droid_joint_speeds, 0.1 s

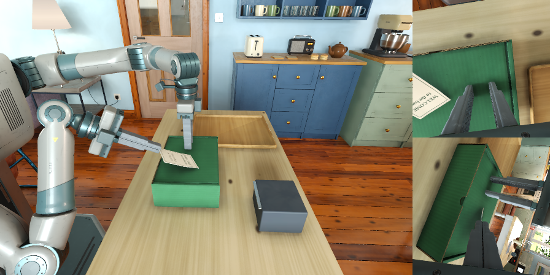R joints 43 10 -35 137 12 -109 118, 615 -42 142, 82 27 -50, 45 22 87, 0. L joints 97 17 -90 75 96 -94 58, 697 67 96, 0 0 -100, -1 100 0, 30. Torso joints 544. Base. Camera 784 -593 497, -3 87 -50, 100 4 1

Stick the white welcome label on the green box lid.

[-0.25, -0.42, 0.38, 0.00, -0.28, -0.09, -0.62, 1.00, 0.00, 0.00, 0.00, 0.00, 0.00, 0.00, 0.00, 0.76, -0.002, 0.000, 0.000, 0.00]
